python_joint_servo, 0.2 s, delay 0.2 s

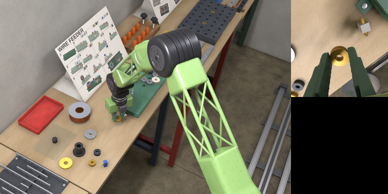R joints 0 50 97 0 32 3, 906 5 55, 0 0 -100, -5 -100 0, 29. Torso joints 717. Base. Camera -19 574 1352, 55 -42 -72, -53 -85 9
arm.servo_j([-0.006, 0.881, 1.698, -0.001, 0.565, 0.055])
arm.gripper.move(0.029)
torso.move(0.717)
base.move(0.000, 0.000, 0.000)

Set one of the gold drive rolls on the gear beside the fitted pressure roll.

arm.servo_j([0.078, 0.867, 1.569, -0.003, 0.701, -0.150])
arm.gripper.move(0.018)
